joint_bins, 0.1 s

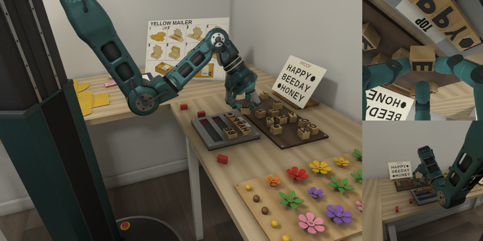R joints -29 14 111 -25 -94 -104, 481 208 921, 20 39 -90, -70 70 15, 27, tips 0 -24 152, 20 12 152, -16 10 150. Torso joints 708. Base. Camera 434 -594 1317, -19 85 -49, 98 17 -9

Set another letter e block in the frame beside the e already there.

139 120 139 148 133 99 22 128 128 128 128 128 128 128 128 128 128 128 128 128
